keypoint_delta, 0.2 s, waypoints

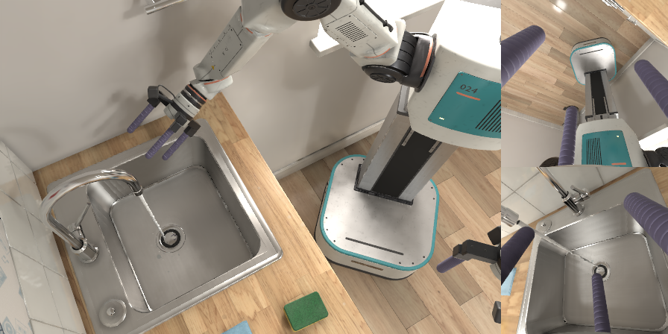R -256 930 538, -68 42 -61, -72 -21 66, 116. L 404 744 165, 0 100 0, -96 0 29, 116. Camera 1276, 0 89 46, 100 0 0

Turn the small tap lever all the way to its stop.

R501498501501503501500503500 L499500501499500499499499499
